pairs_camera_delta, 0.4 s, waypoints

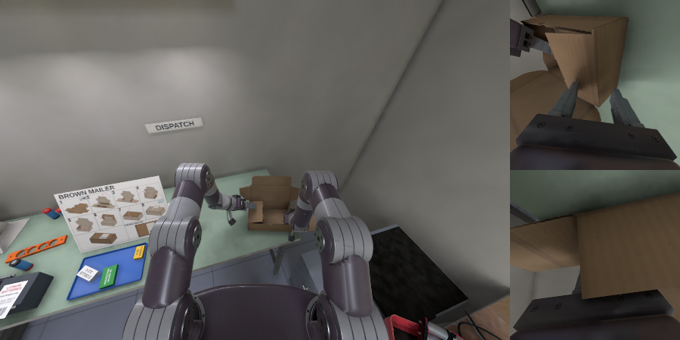R 189 246 929, 1 10 99, -100 -2 1, 7. L -31 199 906, 65 29 70, -76 25 60, 59. Base. Camera 845, 0 -72 -69

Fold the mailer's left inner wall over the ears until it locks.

R: position x=-1 y=+4 z=+4 rotation rx=+1.3 ry=+0.7 rz=-0.1 grip=-7 | L: position x=+6 y=+19 z=+9 rotation rx=+1.9 ry=-17.2 rz=+6.9 grip=-11 | base forward=+0 left=+0 turn_left=+0.0
